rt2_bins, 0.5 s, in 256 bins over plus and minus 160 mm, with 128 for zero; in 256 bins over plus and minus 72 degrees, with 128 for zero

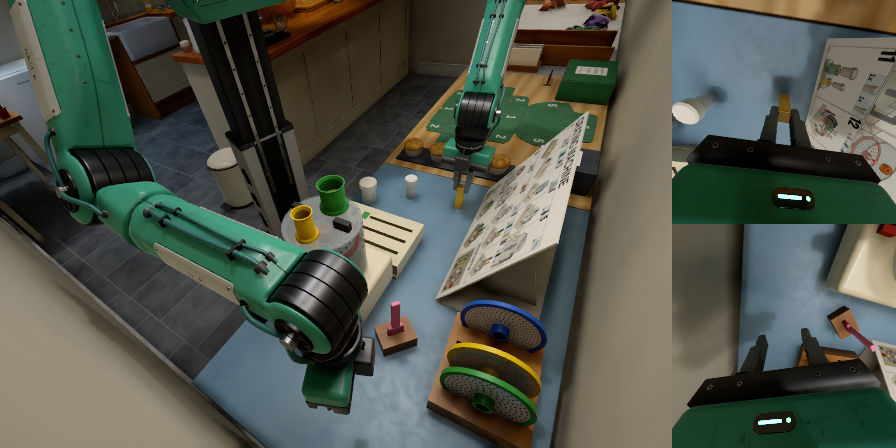R 620 -225 171, 0 0 -100, -70 71 0, 50. L 384 328 74, 0 0 -100, 95 31 0, 17. Base. Camera 778 -278 628, -64 34 -69, 58 81 -13

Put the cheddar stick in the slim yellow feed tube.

0 128 128 128 128 128 128 139 130 124 142 128 128 128 222 128 128 128
